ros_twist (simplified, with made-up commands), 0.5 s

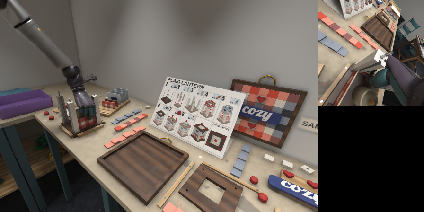R 497 86 78, -3 14 -99, 10 -99 -14, 8, tips 15 35 124, 24 58 125, 7 58 125, -10 43 56, -22 42 51. Base. Camera 239 -646 466, 67 62 -41, 69 -72 4

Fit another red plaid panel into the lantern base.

twist: {linear: {x: -0.002, y: 0.001, z: 0.150}, angular: {x: 0.00, y: 0.00, z: 0.00}}
gripper: {position: 0.013}
thumb: {thumb_x: 0.000, thumb_y: 0.000, thumb_z: 0.000}
index: {index_x: 0.000, index_y: 0.000, index_z: 0.000}
middle: {middle_x: 0.000, middle_y: 0.000, middle_z: 0.000}
ring: {ring_x: 0.000, ring_y: -0.004, ring_z: 0.015}
little: {little_x: 0.000, little_y: -0.003, little_z: 0.013}
cmd_vel: {linear: {x: 0.000, y: 0.000}, angular: {z: 0.000}}
